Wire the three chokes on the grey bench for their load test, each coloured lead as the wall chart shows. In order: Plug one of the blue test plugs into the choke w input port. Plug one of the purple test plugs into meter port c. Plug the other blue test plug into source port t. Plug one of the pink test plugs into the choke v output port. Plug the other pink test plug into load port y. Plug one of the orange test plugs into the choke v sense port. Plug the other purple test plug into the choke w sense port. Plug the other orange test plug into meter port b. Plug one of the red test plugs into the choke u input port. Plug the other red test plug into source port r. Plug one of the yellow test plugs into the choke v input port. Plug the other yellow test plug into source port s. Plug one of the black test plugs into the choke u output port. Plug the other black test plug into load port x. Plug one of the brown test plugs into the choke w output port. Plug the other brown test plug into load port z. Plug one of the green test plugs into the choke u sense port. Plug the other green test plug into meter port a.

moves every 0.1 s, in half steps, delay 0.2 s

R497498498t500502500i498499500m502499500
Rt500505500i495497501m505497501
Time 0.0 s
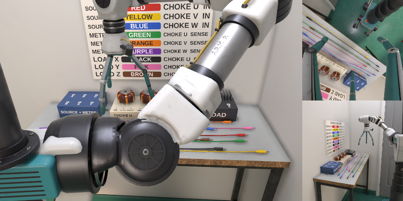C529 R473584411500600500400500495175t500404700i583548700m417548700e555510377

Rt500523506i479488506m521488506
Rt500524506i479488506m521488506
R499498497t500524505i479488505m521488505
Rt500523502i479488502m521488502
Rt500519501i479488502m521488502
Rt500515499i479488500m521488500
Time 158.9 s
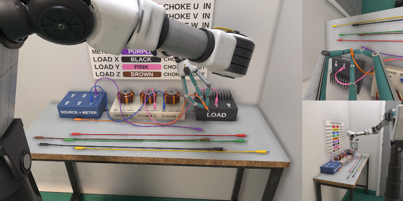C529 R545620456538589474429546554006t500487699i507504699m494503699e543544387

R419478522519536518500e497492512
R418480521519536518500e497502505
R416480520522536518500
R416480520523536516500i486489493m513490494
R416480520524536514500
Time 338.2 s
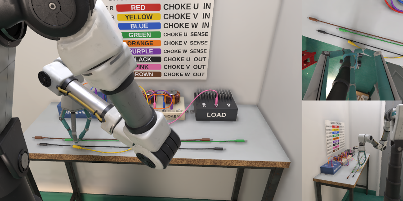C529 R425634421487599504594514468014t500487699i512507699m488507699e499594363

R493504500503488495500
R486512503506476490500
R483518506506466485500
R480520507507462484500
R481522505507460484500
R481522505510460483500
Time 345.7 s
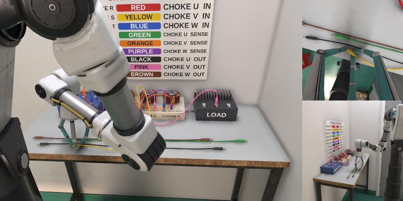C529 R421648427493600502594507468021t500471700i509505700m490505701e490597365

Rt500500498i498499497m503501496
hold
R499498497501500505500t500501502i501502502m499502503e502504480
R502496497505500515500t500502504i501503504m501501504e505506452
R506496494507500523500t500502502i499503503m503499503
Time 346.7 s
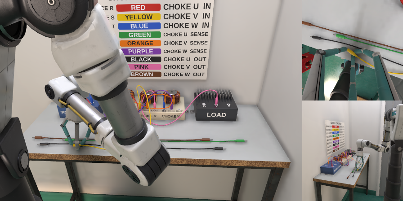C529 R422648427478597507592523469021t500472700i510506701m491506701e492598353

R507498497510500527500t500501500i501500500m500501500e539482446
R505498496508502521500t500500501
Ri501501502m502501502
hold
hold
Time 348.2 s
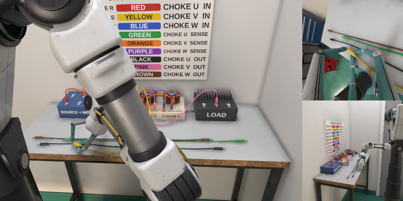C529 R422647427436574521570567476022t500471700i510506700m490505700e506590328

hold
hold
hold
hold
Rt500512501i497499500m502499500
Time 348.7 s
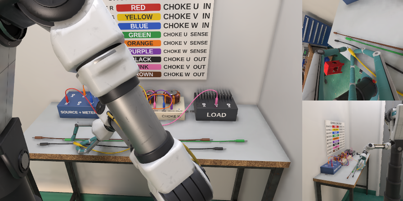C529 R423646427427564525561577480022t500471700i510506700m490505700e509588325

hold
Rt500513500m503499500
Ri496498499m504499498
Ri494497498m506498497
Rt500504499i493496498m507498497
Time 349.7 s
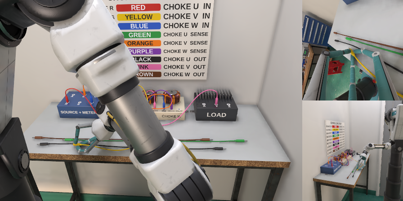C529 R423646427427564525561577480008t500488699i508505700m492505699e509588325

R497484501t500499500i498498499m502498499
R497470501499500497500t500503499i492494497m508495497
R497454505499496495500t500508497i487491494m513492494
R495446509498490492500t500512496i483491493m516491493
R490442520498480487500m515492493
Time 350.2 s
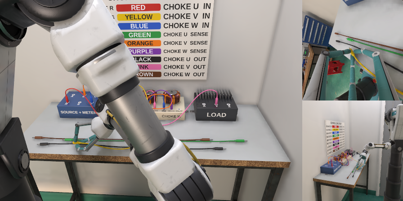C529 R422644427428565524561576479008t500487699i508505700m492504700e509587325

R488442528497472482500m515493494
R488444532496466479500i485491493
R488446535495464476500i485490493
R487446534496462475500
R486446536499462474500
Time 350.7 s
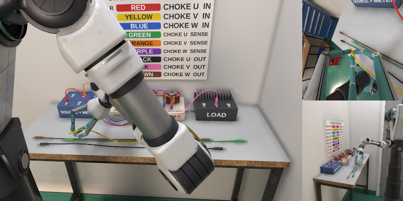C529 R421632431433573511572568490006t500488698i507505699m493504699e514588341

R485448537502462473500
R484454539502462473500
R482460545504462474500
R480464549505462475500
R479468550508462475500
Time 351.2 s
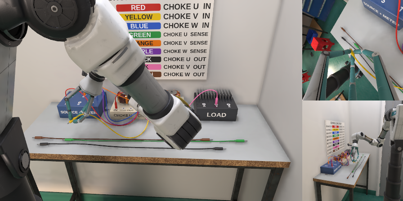C529 R419623439448585493584552513006t500488698i507505699m493504699e512585371

R478470549508462475500e466456612
R478472549510464476500e474442610
R478472552512464477500e479434606
R479474550513464478500e477432598
R479472550515462479500e475430590
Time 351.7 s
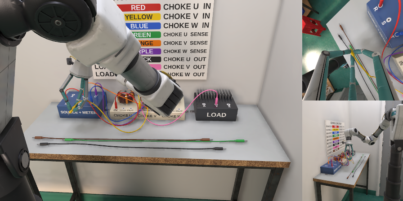C529 R416617450468594486585535540006t500488698i507505699m493504699e504577397

R479472548515462479500e474428582
R479472548517462480500e474428575
R479474548518464481500e475430566
R481474547518464481500e470442554
R481474547519464483500
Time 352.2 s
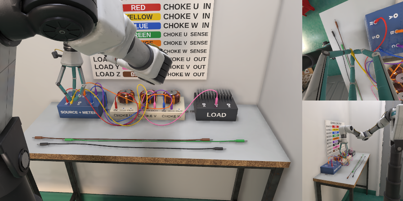C529 R413612462488599491574515566006t500488698i507505699m493504699e497562418

R481474544521464484500
R480474546523462486500
R481476544524462487500
R483480544524462487500
R485488540523464488500
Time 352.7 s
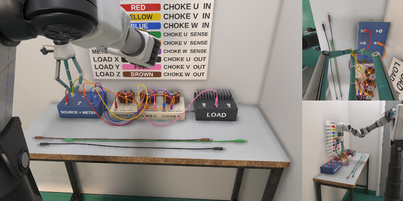C529 R410607473501600504553496585006t500488698i507505699m493504699e490552427

R490504536525464489500
R492518533524462491500
R498534527526462492500
R500542523525464494500
R503550518521470496500
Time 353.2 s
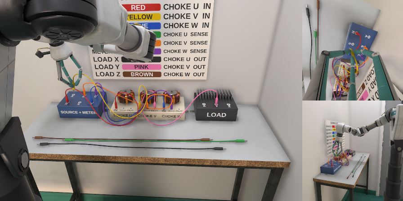C529 R408607484506597523526476594006t500488698i507505699m493504699e487549430

R501552514517476499500
R499548509512484500500m515491493
R498540503507492500500
R498524499
R497510498
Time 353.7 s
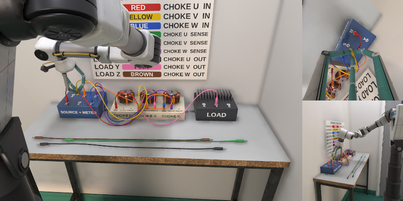C529 R409619489502593537507463593006t500488698i507505699m493504699e491553426

hold
hold
R499498497
R499500497t500512496i482489492m518490492
R498508496499500497500t500514495i480488490m520489491
R498516496498502496500
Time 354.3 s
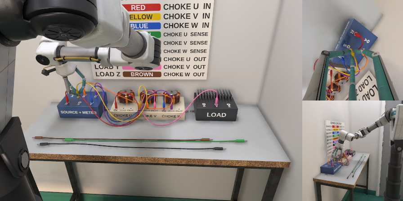C529 R409620489502593537507463593006t500488698i507505699m493504699e491554426

R497518498i480488490
R500514500
R500510500501500498500
R502508501
R500508500
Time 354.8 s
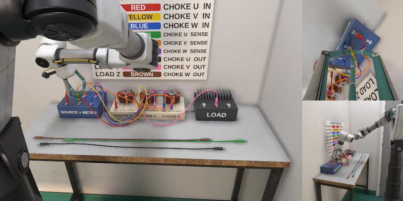C529 R409624489504593536507464593006t500488698i507505699m493503699e489555426

R498508499
hold
hold
R498504499
hold
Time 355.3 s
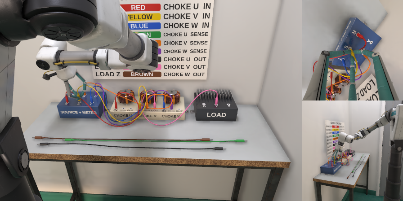C529 R409625489504593537507463593006t500489698i506505699m493504699e489556425

hold
R498508496t500515495i479487490m521488490
R499512495
R499518495
R499518495m522488490
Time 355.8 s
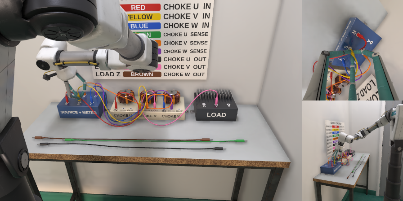C529 R409626489504593537507463593006t500489698i506505699m493504699e489556425

R499520495
R500524496
R500526496
R501530494
hold
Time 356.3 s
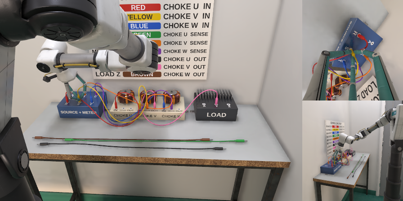C529 R409628489504593537507462592005t500490697i506506699m494505699e489557425

hold
hold
R500512496m520486490
R500506496t500507498i486488493m513490493
R499502497t500497501i500496498m500497498
R500496496t500491502i509501500m491503500
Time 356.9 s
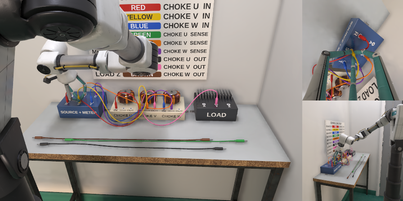C529 R409629488504593537507462592006t500491697i506508699m494506699e489558424

R500482496t500490502i511502500m490503501
R500462493498502499500t500492502i510502501m490504502
R495440488497508501500t500497501i508502501m496502501
R496432479495516501500i504501501
R493430468490526501500t500501500i499500500m501500500
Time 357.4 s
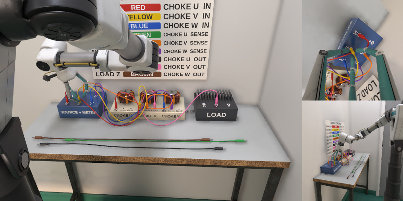C529 R409625488504593536508463593026t500480699i517509699m483510700e489557425

R492434458487534502500e480486514
R487446451486538503500i497500500
R485464442486542503500
R481484435485542505500e480498507
R475498432485544505500e487484513
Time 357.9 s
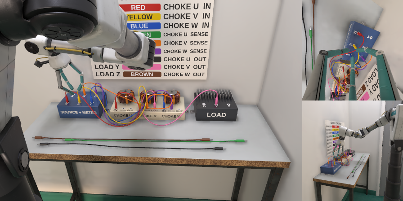C529 R408611478510596526532472591026t500481700i517510700m483510700e485555427

R475504429487542506500e496472519
R473510428486542508500e499470518
R474512426488542509500e503472514
R474512426487544511500e503486507
R475512425488544512500e503510495
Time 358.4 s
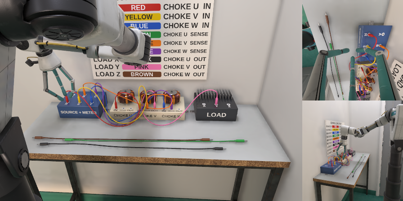C529 R403613462510599513561483578026t500481700i517510700m483510700e483550430

R475512425488544512500e505528484
R475512425490542513500
R475512425490542513500
R476516427492542514500
R478520431493542512500
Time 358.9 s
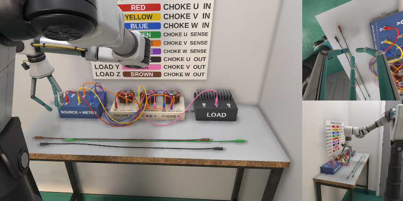C529 R397616446504600503584495555026t500481700i517510700m483510700e483556427

R480530439495542513500
R482542448495542513500
R486556461496542514500e519564441
R487564471496542514500e510590413
R490562478497536512500e501600396
